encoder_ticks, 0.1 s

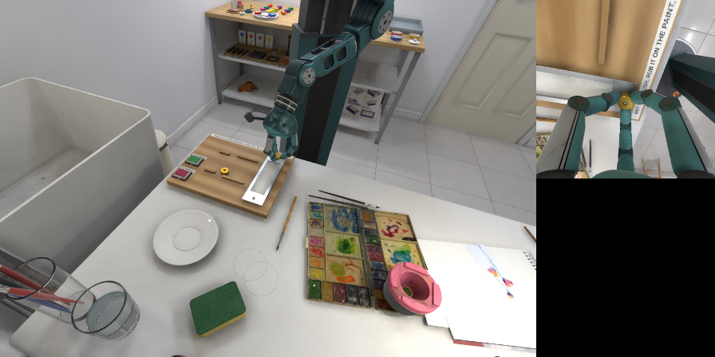R joints 64 -13 88 15 -36 158, 212 -231 41, 0 1 -100, -64 77 0, 18, tips 0 -18 152, 15 9 152, -15 9 152. Torso joints 831. Base. Camera 780 -392 539, -67 16 -72, 18 98 5
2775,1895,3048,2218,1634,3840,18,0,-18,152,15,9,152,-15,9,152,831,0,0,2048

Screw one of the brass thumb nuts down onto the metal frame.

2771,1892,3052,2211,1636,3844,19,0,-19,152,16,9,152,-16,9,152,831,0,0,2048
